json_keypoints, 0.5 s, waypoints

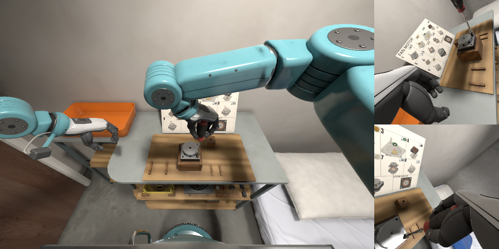R 398 -46 256, -4 1 -100, 35 -94 -3, 18, tips 15 29 124, 23 61 125, 7 62 124. L 398 287 202, -1 -1 -100, -76 64 0, 31, tips 15 -24 124, 24 -70 125, 6 -70 125. Base. Head 0 47. Camera 143 0 576, 68 0 -73, 0 -100 0
{"right": {"points": [402.8, -46.9, 376.0, 391.0, -28.0, 256.6, 404.2, -63.3, 255.7], "thumb": [14.8, 29.1, 123.8], "index": [23.4, 61.4, 125.3], "middle": [6.5, 62.0, 123.6]}, "left": {"points": [398.9, 287.4, 321.6, 378.5, 303.3, 201.7, 417.5, 270.4, 201.6], "thumb": [15.3, -23.6, 124.1], "index": [24.1, -69.6, 125.3], "middle": [6.0, -69.8, 125.2]}, "base": [0.0, 0.0, 0.000], "head": [0.000, 0.823]}

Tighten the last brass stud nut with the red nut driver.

{"right": {"points": [400.3, -48.7, 374.9, 401.6, -35.1, 255.2, 391.7, -54.2, 254.9], "thumb": [18.7, 43.3, 119.8], "index": [22.1, 54.7, 123.3], "middle": [6.1, 56.3, 121.6]}, "left": {"points": [398.9, 287.2, 322.1, 378.6, 302.8, 202.1, 417.3, 270.1, 202.0], "thumb": [14.6, -23.5, 124.1], "middle": [5.9, -69.8, 125.2]}, "base": [-0.1, 0.0, 0.000], "head": [0.002, 0.824]}
